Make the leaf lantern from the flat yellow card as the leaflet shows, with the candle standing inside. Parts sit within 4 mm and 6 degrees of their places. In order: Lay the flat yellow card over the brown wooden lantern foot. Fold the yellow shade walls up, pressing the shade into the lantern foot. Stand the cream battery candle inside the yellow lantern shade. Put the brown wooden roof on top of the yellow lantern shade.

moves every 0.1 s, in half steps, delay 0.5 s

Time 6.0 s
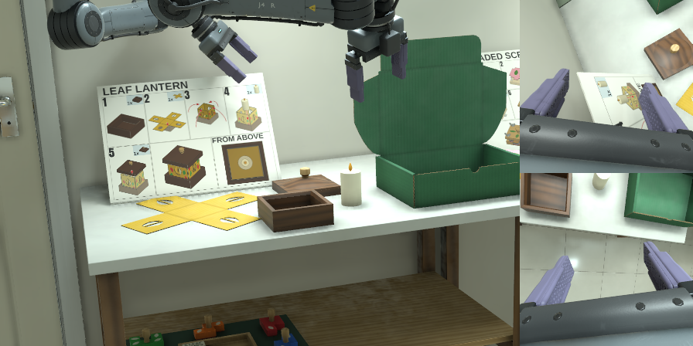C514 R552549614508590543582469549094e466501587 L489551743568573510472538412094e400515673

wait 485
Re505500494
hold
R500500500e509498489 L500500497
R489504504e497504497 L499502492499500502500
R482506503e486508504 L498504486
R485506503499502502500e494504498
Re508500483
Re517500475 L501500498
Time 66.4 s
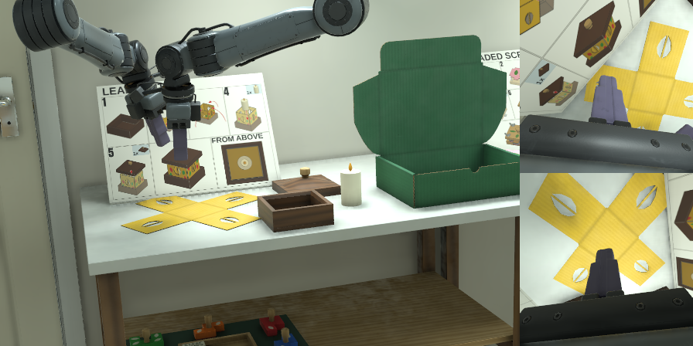C514 R451594665495599514493485599000e536513628 L438592698525594524569500428000e405510602

R502520501 L499520502
L500510500
R500502500
hold
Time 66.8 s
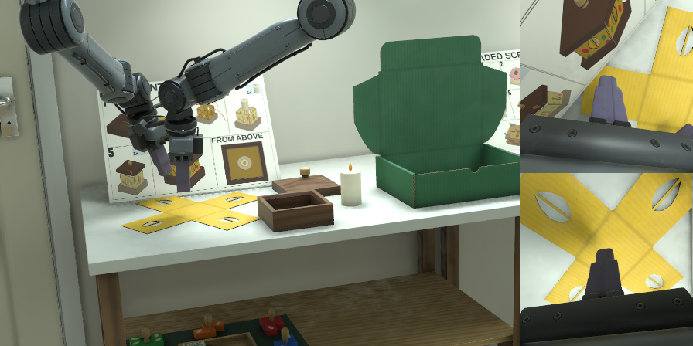C514 R451609664495599514494486599000e529514626 L438607698525594524569500428000e406511608

hold
hold
hold
hold
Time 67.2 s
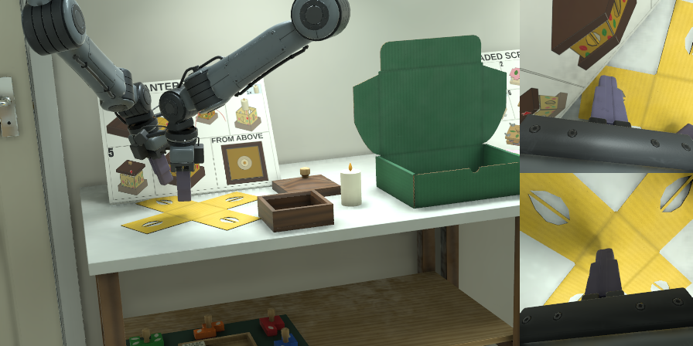C514 R451612665495599514494485599000e527514626 L438610698525594524569500428000e406512609

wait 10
R500506500 L500502500
R500512500 L500506500
R500520500 L501510498
R498526499 L503514497
R500528497 L501516496
R501526498502498501500 L500518497
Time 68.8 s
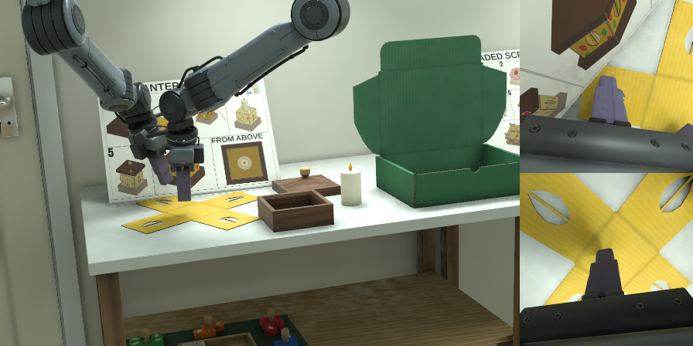C514 R451612665495599514494485599000e527514626 L438610698525594524569500428000e406512609

R502522501 L500518497
R500518500500500500500 L501514498
R499518502 L500512497
R500520500 L498508499
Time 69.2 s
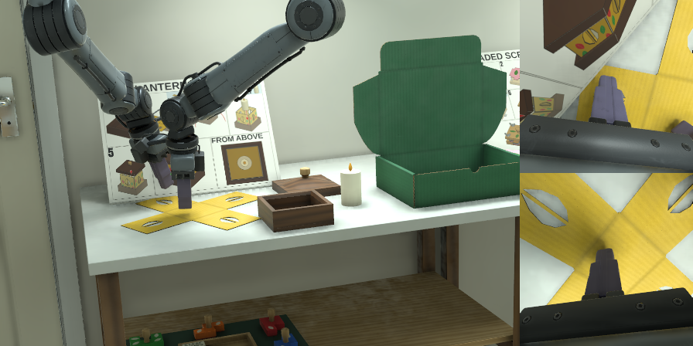C514 R451618664495599514494485599000e524515626 L438612698525594524569500428000e406512611

R501520496 L497502500
R503520490
R507522482 L496498502
R508522473 L496500502
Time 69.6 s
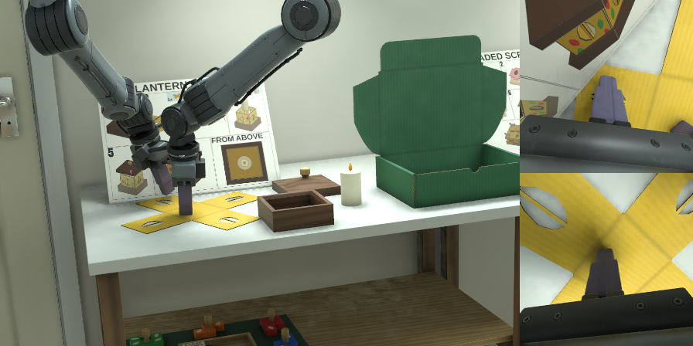C514 R451620664495599515493485599000e522515627 L439616697525594524569500428000e406512612

R513522464 L497500500
R515524456 L498500499
R517524457e506500492
R518524465 L498502499
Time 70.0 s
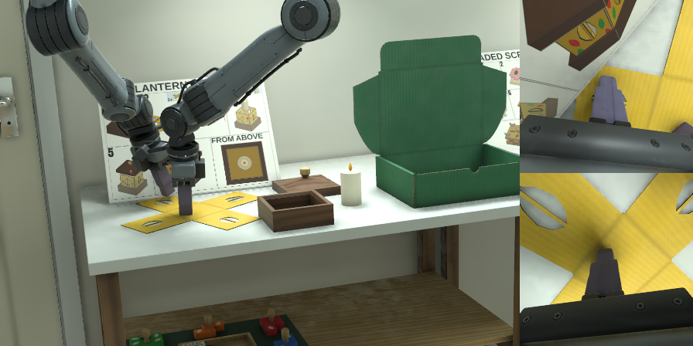C514 R451620664495599516493484598000e523515626 L439616698525594524569500428000e406512613

R517526470
L497500503
hold
hold
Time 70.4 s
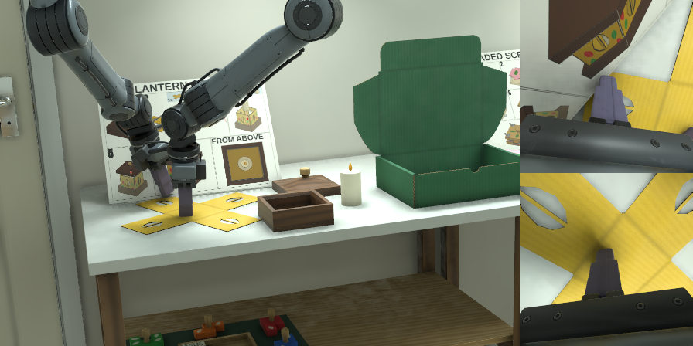C514 R452620662494598517494482598000e524514625 L438616698525594524569500428000e406512613

hold
hold
hold
hold
hold
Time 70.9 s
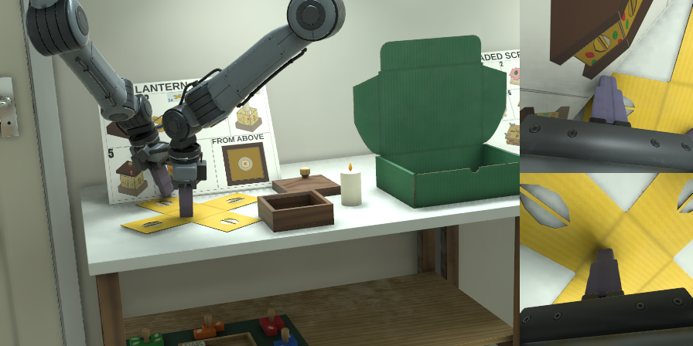C514 R452620660493598517494482598000e525514625 L438616698525594523569499427000e406513613

hold
hold
hold
hold
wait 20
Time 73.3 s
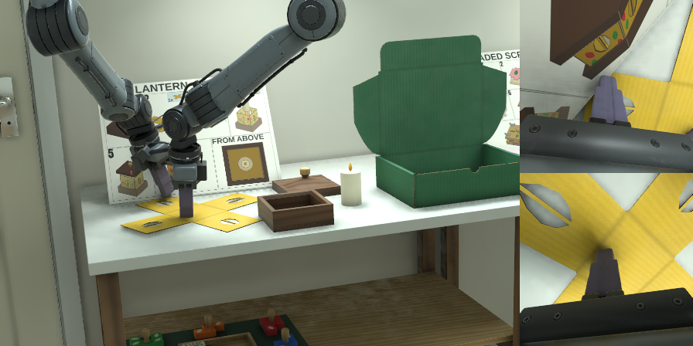C514 R452620660493598517494483598000e525514624 L438616698525594523569499427000e406513613

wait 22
R515526478 L495500509
R516528477 L496500512
R516528474 L493500515
R517530473 L493500518
R517530473
L492498517
hold
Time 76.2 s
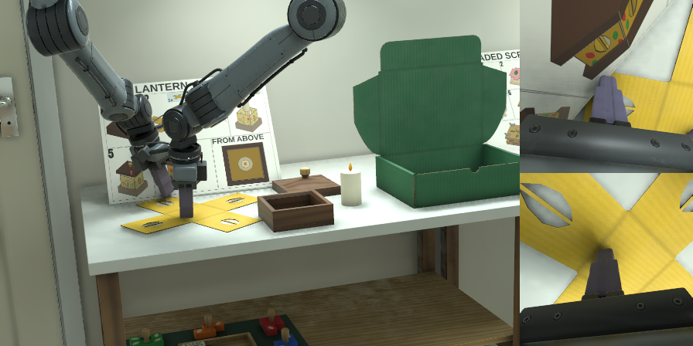C514 R452620659493598517494482598000e525514624 L438616698525594522569499427000e406513614

hold
hold
hold
hold
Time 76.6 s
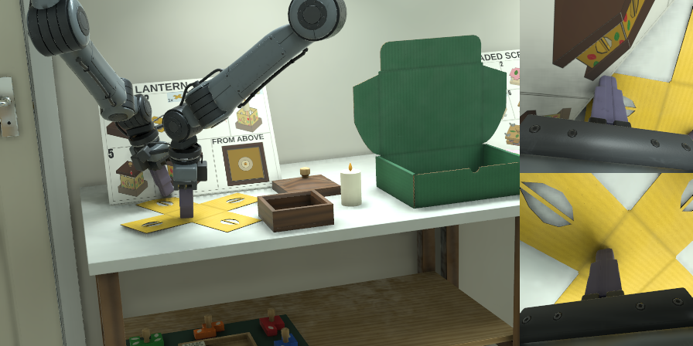C514 R452620659493598518494482598000e526514624 L438616698526594521568498427000e406513614

R518532474 L491500518
R517534473 L491500521
L491498521
R518534471 L490498522
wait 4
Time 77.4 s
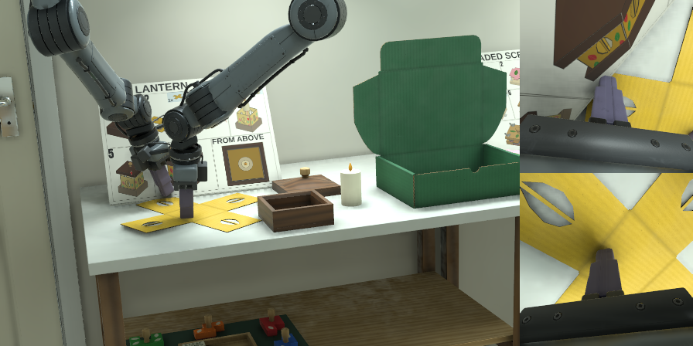C514 R453620659493598518494481598000e526514624 L438617699526594521568498427000e406513615

hold
hold
hold
hold
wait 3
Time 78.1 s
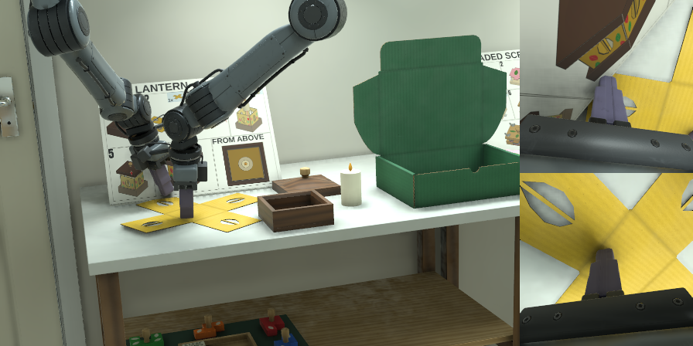C514 R453620659493598518494481598000e526514624 L438616699526594521568498427000e406513615

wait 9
R518536474
R518538471 L490502522
hold
R498500499500500500510 L498500499500500500500
R498500499500500500505
hold
hold
hold
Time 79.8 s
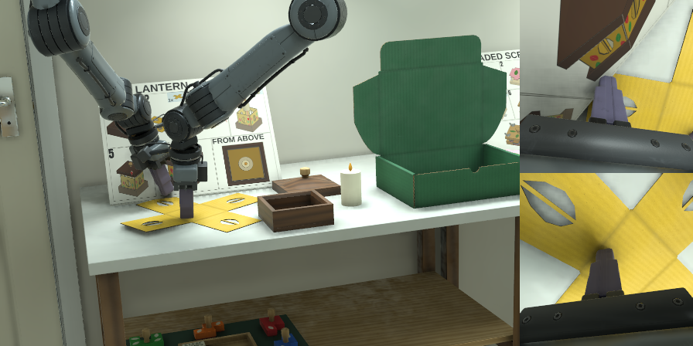C514 R453620658493598518495481598000e526514624 L438616699526594521568498427000e406513615

hold
R499500502500500500505 L500500500500500500500
hold
hold
